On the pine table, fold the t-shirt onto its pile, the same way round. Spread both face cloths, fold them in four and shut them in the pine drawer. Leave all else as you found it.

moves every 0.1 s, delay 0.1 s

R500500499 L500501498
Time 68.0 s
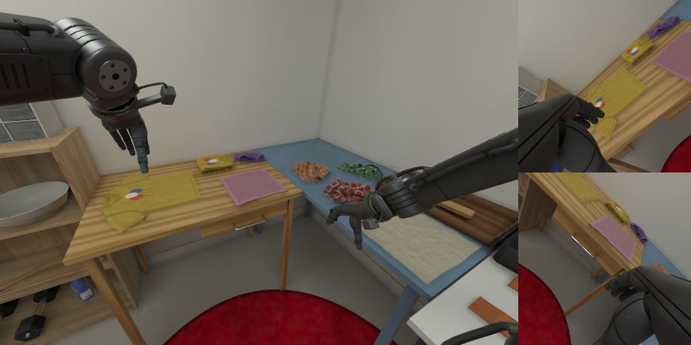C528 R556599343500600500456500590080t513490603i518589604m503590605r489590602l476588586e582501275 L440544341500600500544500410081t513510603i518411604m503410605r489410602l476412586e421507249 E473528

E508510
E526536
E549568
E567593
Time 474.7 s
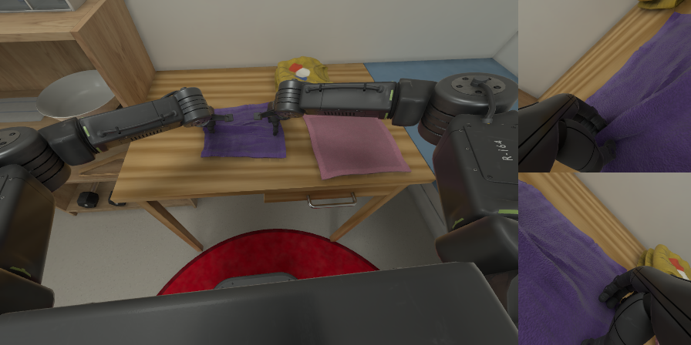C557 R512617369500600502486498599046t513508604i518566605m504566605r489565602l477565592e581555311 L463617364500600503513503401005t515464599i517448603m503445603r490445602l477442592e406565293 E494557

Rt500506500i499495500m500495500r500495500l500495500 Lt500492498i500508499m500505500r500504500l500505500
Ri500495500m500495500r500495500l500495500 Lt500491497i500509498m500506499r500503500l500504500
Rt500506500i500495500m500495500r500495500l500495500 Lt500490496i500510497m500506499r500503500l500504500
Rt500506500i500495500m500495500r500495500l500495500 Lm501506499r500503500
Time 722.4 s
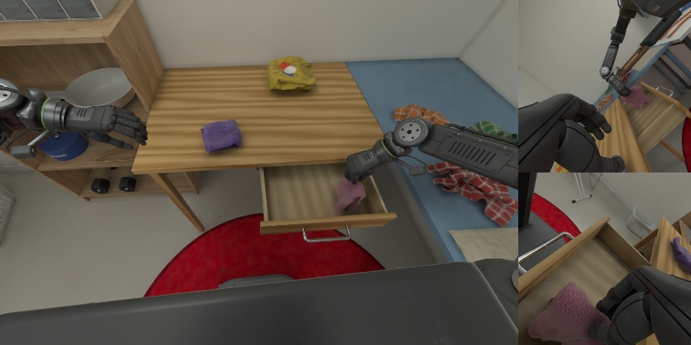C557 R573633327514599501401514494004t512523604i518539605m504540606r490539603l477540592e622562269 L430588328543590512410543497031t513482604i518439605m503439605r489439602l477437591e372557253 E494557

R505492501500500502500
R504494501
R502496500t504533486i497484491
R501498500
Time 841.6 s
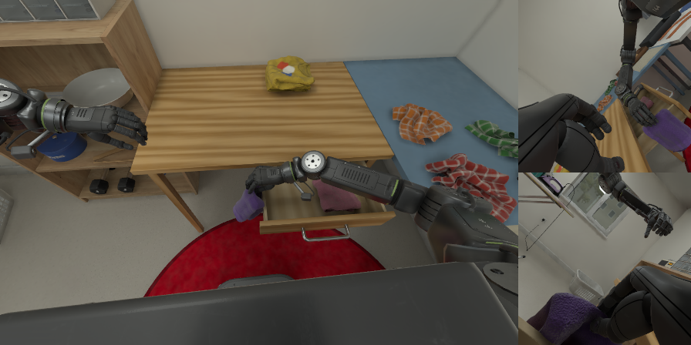C557 R495639323448585496415448494002t512530605i516545606m503544606r489538602l477540592e595597286 L430588327543590512410543497030t513482604i518439605m503439605r489439602l477437591e372557253 E494557

R509502500
R510503500500500502500
R510503501
R510503501500500502500
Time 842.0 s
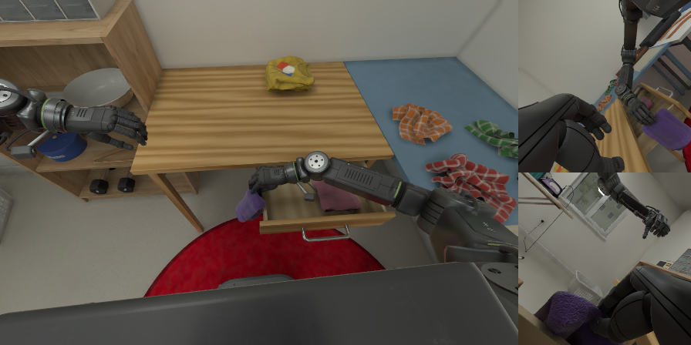C557 R497640323447585496416447494002t512530605i516545606m503544606r489538602l477540592e596597284 L430588327543590512410543497030t513482604i518439605m503439605r489439602l477437591e372557253 E494557

R510503500
R510502500
R510503500500500501500
R510503500
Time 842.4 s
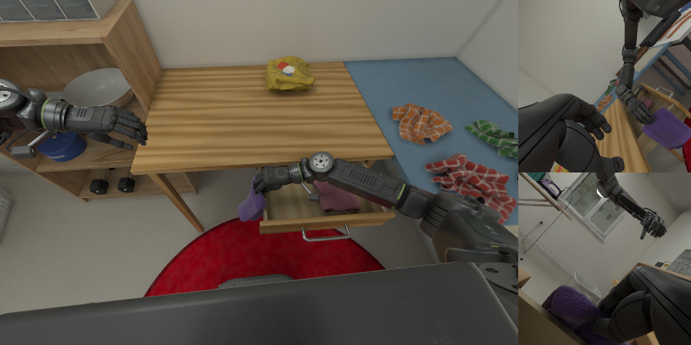C557 R501640323445583496417445494002t512530605i516545606m503544606r489538602l477540592e598598282 L430588327543590512410543497030t513482604i518439605m503439605r489439602l477437591e372557253 E494557

R510503501500501501500
R510502501
R510503501500500501500
R511503500
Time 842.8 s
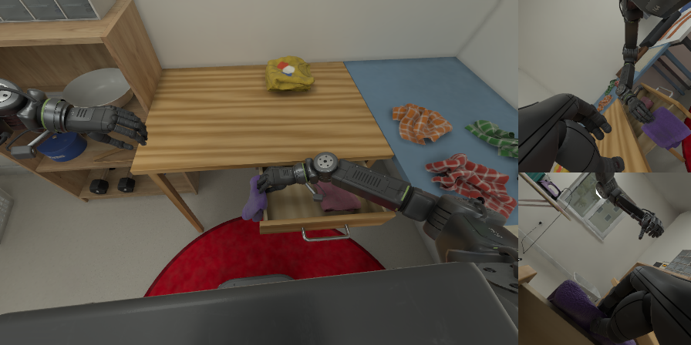C557 R504641324444583497417444495002t512530605i516545606m503544606r489539602l477540592e599598280 L430588327543590512410543497030t513482604i518439605m503439605r489439602l477437591e372557253 E494557

R511503501
R511502501
R510503501
R510503500
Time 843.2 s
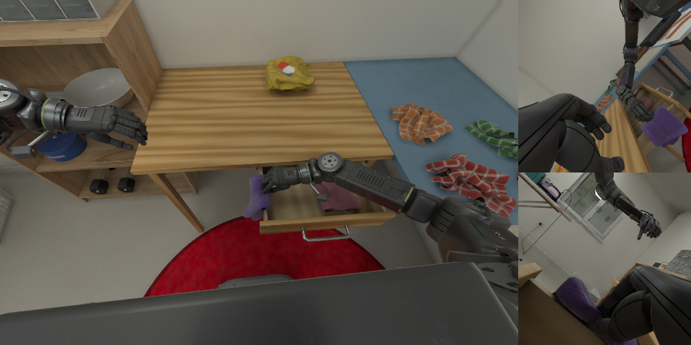C557 R507641324444583496418444494002t512530605i516545606m503545606r489539602l477540592e600598279 L430588327543590512410543497030t513482604i518439605m503439605r489439602l477437591e372557253 E494557

R510503500
R510503500
R510503501
R510504501
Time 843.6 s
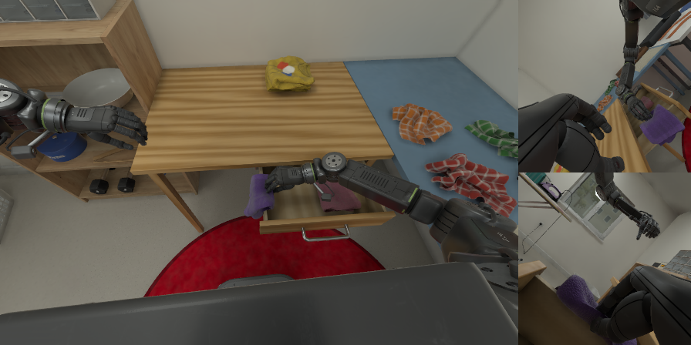C557 R510642324444583496418444494002t512530605i516545606m503544606r489538602l477540592e601597278 L430588328543590512410543497030t513482604i518439605m503439605r489439602l477437591e372557253 E494557

R510503501
R509503500
R508502500
R506502500
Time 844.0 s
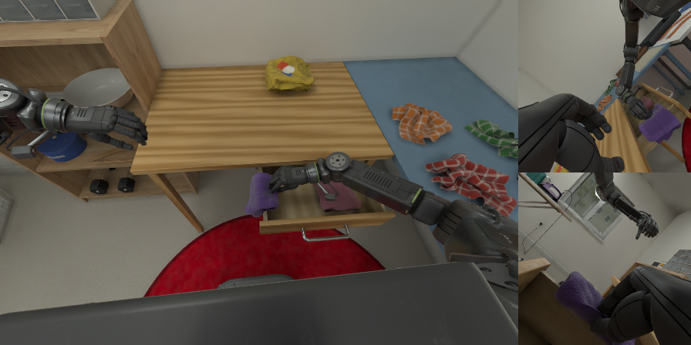C557 R513642325444583496418444494002t512530605i516545606m503544606r489538602l477540592e602597277 L430588328543590512410543497030t513482604i518439605m503439605r489439602l477437591e372557253 E494557

R505501500
hold
hold
hold
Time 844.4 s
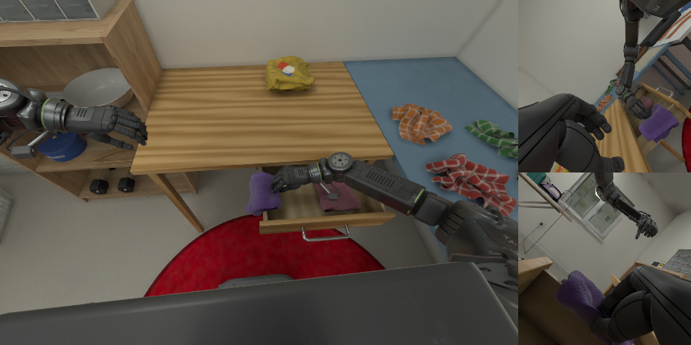C557 R515643325444583496418444494002t512530605i516545606m503544606r489538602l477540592e603597277 L430588327543590512410543497030t513482604i518439605m503439605r489439602l477437591e372557253 E494557

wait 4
R501502499
R502502499
R503503500
R504504500e502497502
R505505500
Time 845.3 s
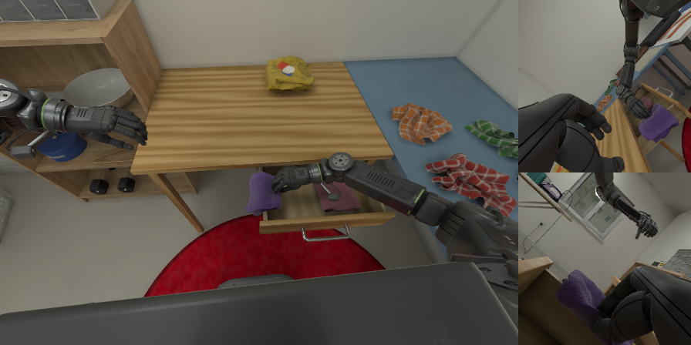C557 R515643325444583496418444494002t512530605i516545606m503544606r489538602l477540592e603597276 L430588327543590512410543497030t513482604i518439605m503439605r489439602l477437591e372557253 E494557

R506506500
R506506500
R506506500
R506506500
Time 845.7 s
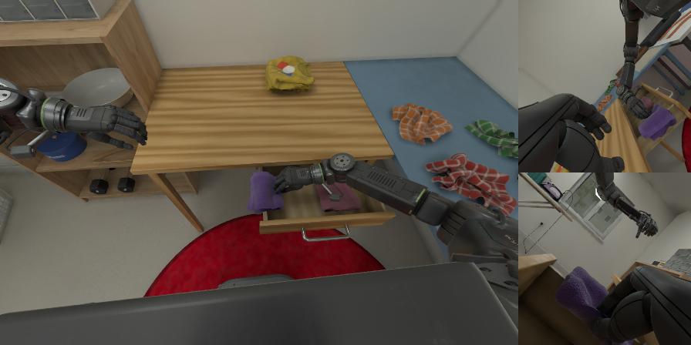C557 R517644325444583496418444494002t512530605i516545606m503544606r489538602l477540592e603596276 L430588327543590512410543497030t513482604i518439605m503439605r489439602l477437591e372557253 E494557

R506506500
R506506500
R506506500
R506506500
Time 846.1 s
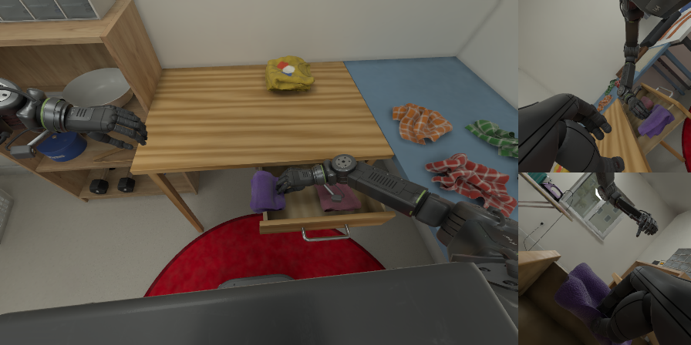C557 R518646325444583496418444494002t512530605i516545606m503544606r489538602l477540592e603597276 L430588327543590512410543497030t513482604i518439605m503439605r489439602l477437591e372557253 E494557

R506506500
R506507500
R505507500
R505507499
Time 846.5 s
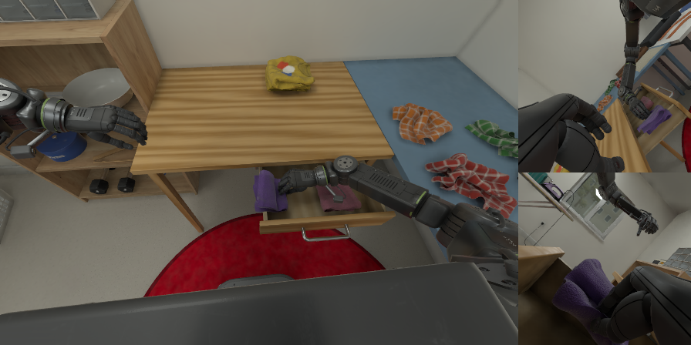C557 R520648325444583496418444494002t512530605i516545606m503544606r489538602l477540592e603597275 L430588327543590512410543497030t513482604i518439605m503439605r489439602l477437591e372557253 E494557

R505507499
R505508500
R505508500
R505507500
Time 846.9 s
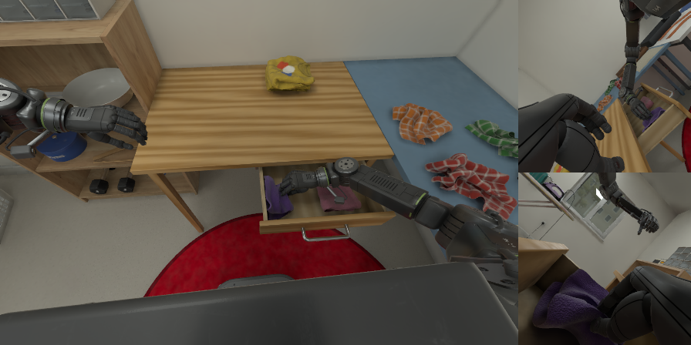C557 R522650325444583496418444494002t512530605i516545606m503544606r489538602l477540592e602598275 L430588327543590512410543497030t513482604i518439605m503439605r489439602l477437591e372557253 E494557

R506507500
R505507500
R505506500
R506506500
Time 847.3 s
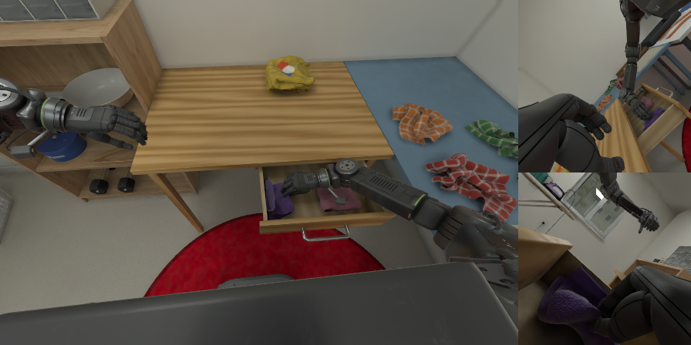C557 R524652326444583496418444494002t512530605i516545606m503544606r489538602l477540592e602599275 L430588327543590512410543497030t513482604i518439605m503439605r489439602l477437591e372557253 E494557

R506505500
R506505500
R506505500
R507505500
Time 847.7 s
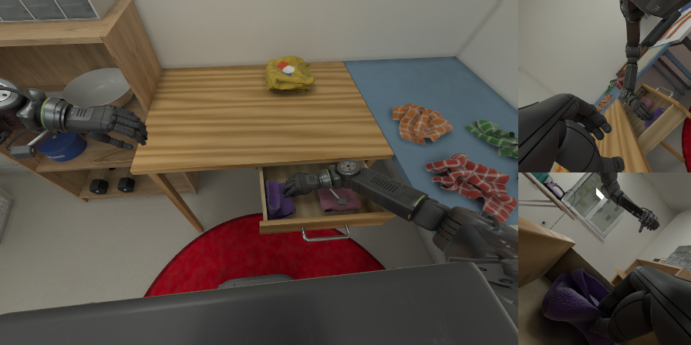C557 R525654326444583496418444494002t512530605i516545606m503544606r489538602l477540592e602599274 L430588327543590512410543497030t513482604i518439605m503439605r489439602l477437591e372557253 E494557

R508505500500500499500
R508504500
R508504500
R508504501
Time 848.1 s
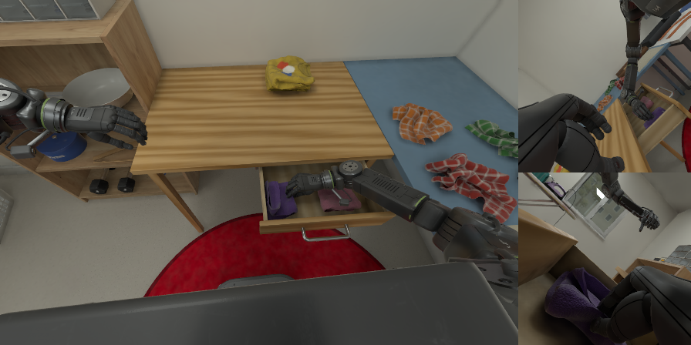C557 R528655326444583496417444494002t512530605i516545606m503544606r489538602l477540592e602599274 L430588327543590512410543497030t513482604i518439605m503439605r489439602l477437591e372557253 E494557

R508504501500500499500
R507503501
R507503500
R508503500
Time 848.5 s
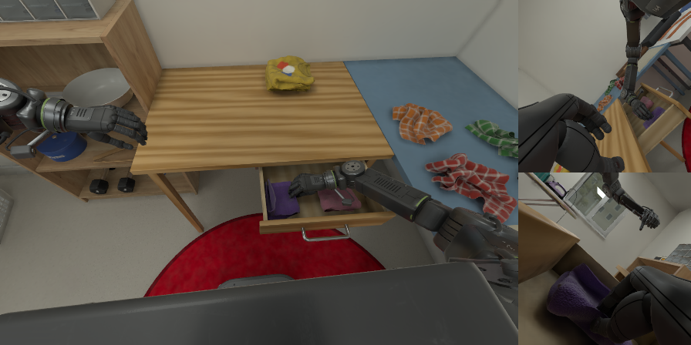C557 R530656326445583496417445495002t512530605i516545606m503544606r489538602l477540592e602599274 L430588328543590512410543497030t513482604i518439605m503439605r489439602l477437591e372557253 E494557

R508503500500500499500
R508502500
R508502500
R508502500
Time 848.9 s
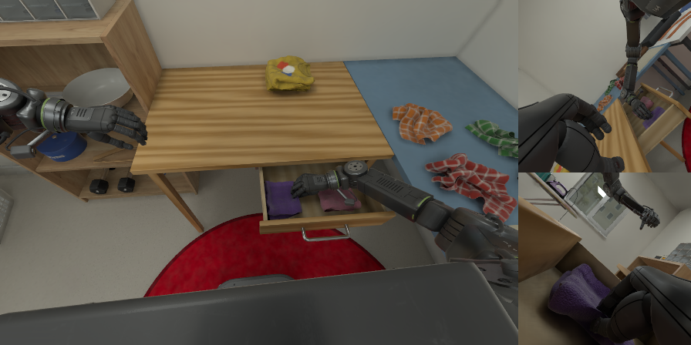C557 R532657327445584496416445495002t512530605i516545606m503544606r489538602l477540592e603599274 L430588327543590512410543497030t513482604i518439605m503439605r489439602l477437591e372557253 E494557

R508502500501500499500
R508502500e504494502
R508502500
R508501501500500499500
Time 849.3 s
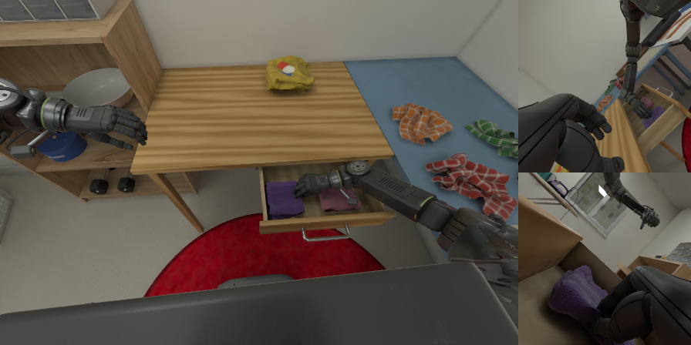C557 R535657327446584497416446494002t512530605i516545606m503544606r489538602l477540592e603598273 L430588327543590512410543497030t513482604i518439605m503439605r489439602l477437591e372557253 E494557

R508502500
R509501501
R509501500500500499500
R508501500
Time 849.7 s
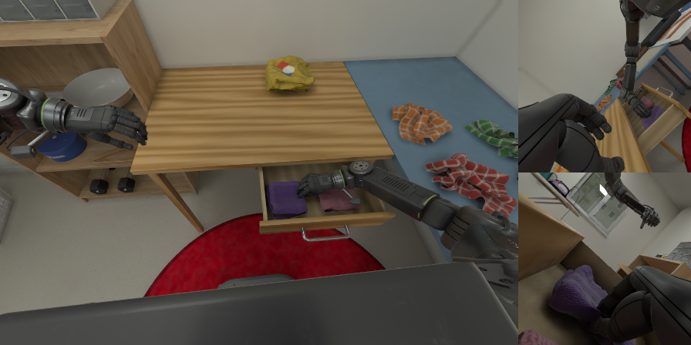C557 R537657327447585497415447494002t512530605i516545606m503544606r489538602l477540592e604597274 L430588328543590512410543497030t513482604i518439605m503439605r489439602l477437591e372557253 E494557

R506501500
R505501500
R504501500
hold
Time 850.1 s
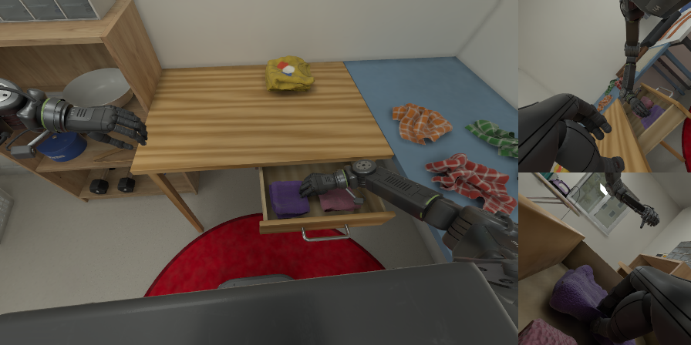C557 R540657327448585497415447494002t512530605i516545606m503544606r489538602l477540592e605596274 L430588328543590512410543497030t513482604i518439605m503439605r489439602l477437591e372557253 E494557

hold
hold
Rt502517494i501488496
R501501499500500499500t501510496i501494498m500500499r500506501l498505501
Rt501497499i502509501m500510500r498517502l498515501
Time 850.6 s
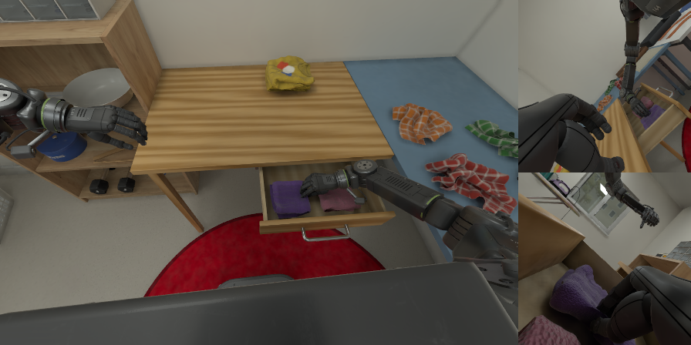C557 R540657327448585497415447494002t512530605i516545606m503544606r489538602l477540592e605596274 L430588328543590512410543497030t513482604i518439605m503439605r489439602l477437591e372557253 E494557

R502501499t500488500i500515500m500514500r500519501l499521500
R502500500500500499500t500487500i500518500m500513500r500517500l501516500
R502500500i500513497m500511500r501509499l501508499
R502499500t500495500i500507498m500506500r501506499l501505499
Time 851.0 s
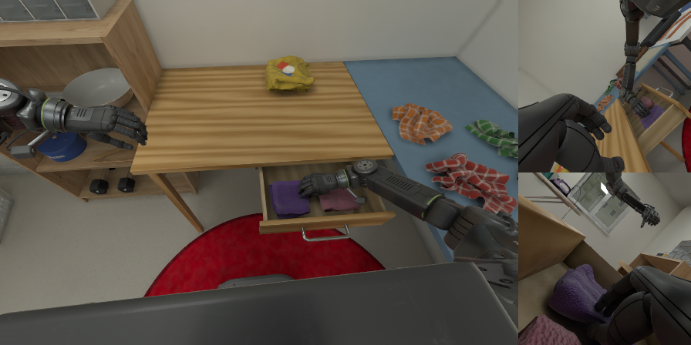C557 R541657327448586496415448494021t513521605i517555607m503556605r489556603l476559593e605596273 L430588327543590512410543497030t513482604i518439605m503439605r489439602l477437591e372557253 E494557

R502500500500500499500i500502499
R503500500
R502500500500500499500
R502500499
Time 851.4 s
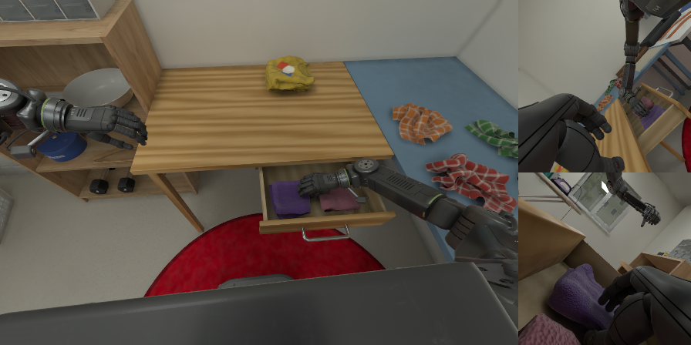C557 R541657327449586496414449494033t513516605i517562605m503562605r490562602l477564592e605595273 L430588327543590512410543497030t513482604i518439605m503439605r489439602l477437591e372557253 E494557

R502500499501500499500
R502500499
hold
hold
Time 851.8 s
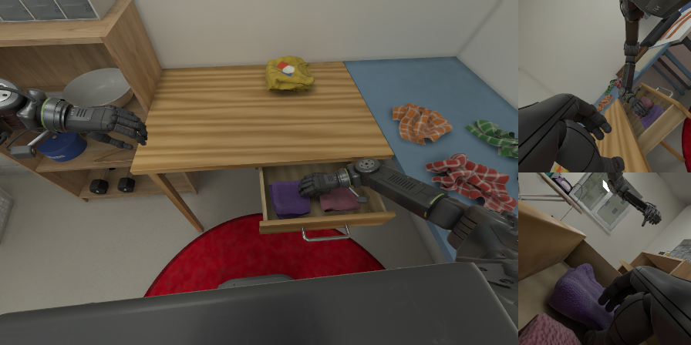C557 R542657327450587497413450494033t513516605i517562605m503562605r490562602l477564592e606595273 L430588327543590512410543497030t513482604i518439605m503439605r489439602l477437591e372557253 E494557

hold
R501499500500500499500
R502497500
R504494500500500498500
R505492500500500498500
